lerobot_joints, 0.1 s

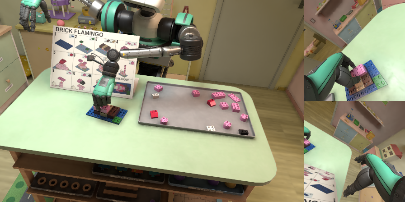R joints 18 114 31 102 108 -78 24, 497 -360 1106, 0 0 -100, 100 0 0, 96, tips 15 -12 123, 21 106 124, 4 106 125, -13 107 122, -28 104 102. L joints 118 18 -100 87 65 -71 73, 628 -24 853, 0 0 -100, -100 3 0, 15, tips 15 -25 124, 15 -65 125, 7 -45 63, -10 -42 56, -22 -42 51. Torso joints 123. Base. Camera 1286 357 1499, -75 -18 -63, -29 95 7
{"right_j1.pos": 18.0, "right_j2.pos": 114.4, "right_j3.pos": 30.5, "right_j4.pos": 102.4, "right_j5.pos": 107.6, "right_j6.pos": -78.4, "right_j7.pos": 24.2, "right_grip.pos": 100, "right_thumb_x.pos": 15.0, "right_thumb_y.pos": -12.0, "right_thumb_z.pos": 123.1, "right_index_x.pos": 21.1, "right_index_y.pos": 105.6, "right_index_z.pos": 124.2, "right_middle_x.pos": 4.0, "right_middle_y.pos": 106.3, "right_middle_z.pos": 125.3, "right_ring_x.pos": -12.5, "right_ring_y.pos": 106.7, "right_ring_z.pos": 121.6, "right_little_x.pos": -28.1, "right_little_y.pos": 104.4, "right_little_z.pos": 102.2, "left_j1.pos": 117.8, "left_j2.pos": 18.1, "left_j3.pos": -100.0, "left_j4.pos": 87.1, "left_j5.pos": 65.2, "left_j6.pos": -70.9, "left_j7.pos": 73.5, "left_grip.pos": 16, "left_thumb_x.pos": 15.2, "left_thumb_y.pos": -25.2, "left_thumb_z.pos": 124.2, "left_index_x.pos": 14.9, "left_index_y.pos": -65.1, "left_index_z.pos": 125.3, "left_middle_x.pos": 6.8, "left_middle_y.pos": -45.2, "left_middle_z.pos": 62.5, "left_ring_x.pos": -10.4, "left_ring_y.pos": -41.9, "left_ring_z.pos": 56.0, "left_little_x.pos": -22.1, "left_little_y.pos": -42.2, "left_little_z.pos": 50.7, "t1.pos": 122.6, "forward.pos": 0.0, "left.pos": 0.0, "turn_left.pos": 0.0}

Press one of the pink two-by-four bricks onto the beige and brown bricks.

{"right_j1.pos": 17.9, "right_j2.pos": 114.5, "right_j3.pos": 30.5, "right_j4.pos": 102.4, "right_j5.pos": 107.6, "right_j6.pos": -78.3, "right_j7.pos": 24.2, "right_grip.pos": 100, "right_thumb_x.pos": 14.9, "right_thumb_y.pos": -12.0, "right_thumb_z.pos": 123.1, "right_index_x.pos": 21.1, "right_index_y.pos": 105.6, "right_index_z.pos": 124.3, "right_middle_x.pos": 3.9, "right_middle_y.pos": 106.3, "right_middle_z.pos": 125.3, "right_ring_x.pos": -12.6, "right_ring_y.pos": 106.7, "right_ring_z.pos": 121.6, "right_little_x.pos": -28.1, "right_little_y.pos": 104.3, "right_little_z.pos": 102.2, "left_j1.pos": 117.3, "left_j2.pos": 18.0, "left_j3.pos": -100.2, "left_j4.pos": 87.0, "left_j5.pos": 64.7, "left_j6.pos": -70.6, "left_j7.pos": 73.7, "left_grip.pos": 0, "left_thumb_x.pos": 18.1, "left_thumb_y.pos": -56.5, "left_thumb_z.pos": 111.9, "left_index_x.pos": 20.5, "left_index_y.pos": -33.7, "left_index_z.pos": 112.2, "left_middle_x.pos": 6.7, "left_middle_y.pos": -44.4, "left_middle_z.pos": 63.0, "left_ring_x.pos": -10.6, "left_ring_y.pos": -42.1, "left_ring_z.pos": 55.9, "left_little_x.pos": -21.7, "left_little_y.pos": -42.2, "left_little_z.pos": 50.6, "t1.pos": 122.6, "forward.pos": -0.2, "left.pos": 0.0, "turn_left.pos": 0.0}
